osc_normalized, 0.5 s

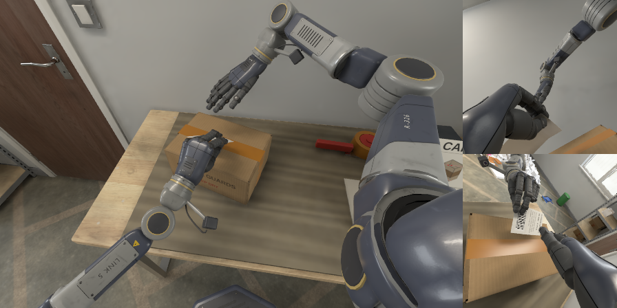R 580 -239 239, 2 -1 -100, -7 100 -1, 28, tips 56 104 74, 26 141 100, 4 153 102, -18 145 97, -39 123 85. L 460 -128 229, 61 -71 -36, -25 26 -93, 0, tips 15 -45 123, 24 -53 125, 6 -54 125, -11 -43 56, -22 -41 51. Base. Head -20 50. Camera 106 -27 625, 60 -22 -77, -34 -94 0

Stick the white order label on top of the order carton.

[0.018, 0.027, -0.026, -0.077, 0.019, 0.091, 0.41, 0.000, 0.000, 0.000, 0.000, 0.000, 0.000, 0.000, 0.000, 0.000, 0.000, 0.000, 0.000, 0.000, 0.000, 0.000, -0.001, 0.001, 0.000, 0.000, 0.000, 0.000, 0.99, 0.000, 0.000, 0.000, 0.000, 0.000, 0.000, 0.000, 0.000, 0.000, 0.000, 0.000, 0.000, 0.000, 0.000, 0.000, 0.000, 0.000, 0.000, 0.000, 0.000]
